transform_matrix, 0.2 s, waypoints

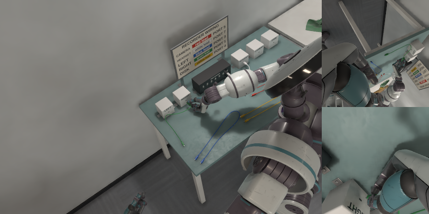R 662 -254 50, 95 2 -32, -32 11 -94, 0, tips 24 45 153, 24 69 155, 9 56 78. L 538 433 216, -4 -91 41, -3 41 91, 11, tips 21 -36 153, 23 -80 155, 9 -54 93. Base. Camera -31 666 1560, 45 -43 -79, -83 -52 -19
right matrix: -0.014 -0.323 0.946 0.662 -0.994 0.108 0.022 -0.254 -0.110 -0.940 -0.323 0.050; gripper: 0.000; thumb: 0.024 0.045 0.153; index: 0.024 0.069 0.155; middle: 0.009 0.056 0.078
left matrix: 0.999 -0.027 -0.036 0.538 -0.021 0.412 -0.911 0.433 0.039 0.911 0.411 0.216; gripper: 0.011; thumb: 0.021 -0.036 0.153; index: 0.023 -0.080 0.155; middle: 0.009 -0.054 0.093
base: 0.000 0.000 0.000

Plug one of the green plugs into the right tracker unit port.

right matrix: 0.041 -0.255 0.966 0.660 -0.980 0.180 0.089 -0.256 -0.196 -0.950 -0.242 0.052; thumb: 0.025 0.059 0.149; index: 0.026 0.056 0.150
left matrix: 0.999 -0.026 -0.036 0.538 -0.022 0.412 -0.911 0.433 0.038 0.911 0.411 0.215; middle: 0.009 -0.054 0.092
